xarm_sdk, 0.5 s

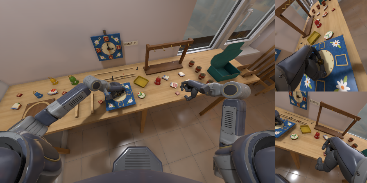R 434 -267 991, -1 34 -94, 98 17 6, 19, tips 17 23 107, 17 71 107, 6 43 74, -9 40 66, -21 39 59. L 492 131 886, 0 1 -100, -64 77 1, 12, tips 17 -27 106, 18 -66 107, 7 -44 71, -10 -40 63, -21 -39 57. Base. Head 0 55. Camera 105 -1 1488, 57 0 -82, 0 -100 0
right.set_servo_cartesian([434.3, -267.0, 990.6, 176.6, -19.8, 101.2])
right.set_gripper_position(167)
right.move_thumb(16.6, 23.1, 106.6)
right.move_index(17.1, 70.6, 107.5)
right.move_middle(6.5, 43.4, 74.1)
right.move_ring(-9.5, 40.1, 65.8)
right.move_little(-21.1, 39.3, 59.3)
left.set_servo_cartesian([491.7, 130.6, 885.9, 179.5, 0.1, -140.5])
left.set_gripper_position(109)
left.move_thumb(17.5, -27.4, 105.9)
left.move_index(17.7, -65.9, 107.1)
left.move_middle(6.5, -43.5, 71.1)
left.move_ring(-9.7, -40.4, 62.6)
left.move_little(-21.1, -38.7, 56.7)
base.move(0.0, 0.0, 0.0)
head.move(-0.1, 54.9)

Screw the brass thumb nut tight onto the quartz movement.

right.set_servo_cartesian([434.5, -266.9, 990.7, 176.5, -19.8, 101.2])
right.set_gripper_position(168)
right.move_thumb(16.6, 22.9, 106.7)
right.move_index(17.0, 70.7, 107.5)
right.move_middle(6.5, 43.4, 74.2)
right.move_little(-21.0, 39.3, 59.5)
left.set_servo_cartesian([490.5, 131.4, 886.2, 179.5, 0.0, -82.4])
left.set_gripper_position(107)
left.move_thumb(17.3, -27.3, 105.9)
left.move_index(16.9, -65.9, 107.9)
left.move_middle(6.5, -43.6, 71.4)
left.move_ring(-9.8, -40.4, 64.0)
left.move_little(-21.5, -39.0, 57.1)
base.move(0.1, 0.2, 0.0)
